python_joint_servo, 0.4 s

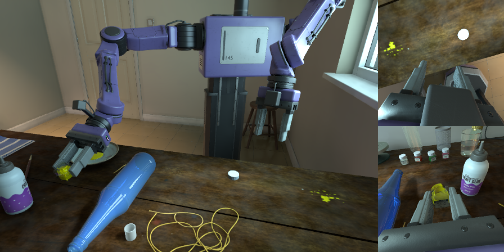R joints 92 79 54 90 -20 35 103, 606 -575 75, 85 -34 -40, -34 -94 8, 33. L joints 122 -7 40 76 126 51 172, 561 -51 122, 18 -14 -97, -74 -68 -4, 56. Torso joints 703. Camera 1078 -325 375, -92 9 -39, 10 100 0
right.servo_j([1.608, 1.376, 0.946, 1.567, -0.343, 0.609, 1.802])
right.gripper.move(0.033)
left.servo_j([2.122, -0.115, 0.698, 1.332, 2.193, 0.892, 3.007])
left.gripper.move(0.056)
torso.move(0.703)

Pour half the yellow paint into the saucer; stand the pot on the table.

right.servo_j([1.367, 1.083, 1.083, 1.188, -0.445, 0.564, 2.128])
right.gripper.move(0.000)
left.servo_j([2.122, -0.115, 0.698, 1.334, 2.193, 0.892, 3.008])
